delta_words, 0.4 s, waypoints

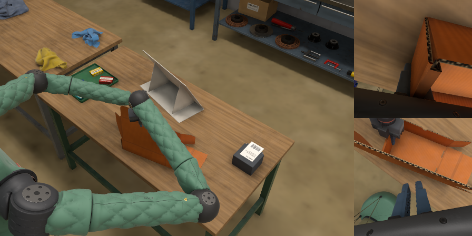R -147 1170 1115, 0 96 29, 99 -5 14, 11. L -242 1445 1291, -16 94 -32, 89 0 -45, 9. Base. Camera 2251, 1 71 70, 100 -1 0

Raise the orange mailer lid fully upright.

R right 15 down 52 near 84 tipnear 7 cw 13 tipleft 6 open 34 L right 3 up 2 near 1 cw 2 close 8 B500500500
